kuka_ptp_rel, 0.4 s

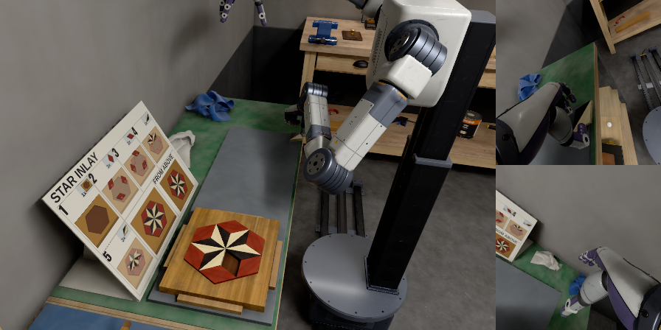R joints 112 8 -80 92 -105 99 -99, 516 70 444, 0 0 -100, 100 0 0, 96, tips 15 -12 123, 21 106 124, 4 106 125, -13 107 122, -28 104 102. L joints 30 26 -72 124 26 -70 18, 322 -49 39, 0 0 -100, -45 89 0, 29, tips 16 -16 107, 16 -78 108, 7 -43 74, -10 -40 66, -22 -39 59. Torso joints 789. Camera 305 1139 711, 13 -80 -58, -98 -19 4

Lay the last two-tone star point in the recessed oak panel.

R: PTP_REL {A1 0.02, A2 -0.08, A3 0.00, A4 -0.05, A5 0.00, A6 0.02, A7 0.01}
L: PTP_REL {A1 -0.96, A2 0.28, A3 -0.37, A4 -1.36, A5 -0.99, A6 1.80, A7 -0.36}
L: GRIP(29.2)
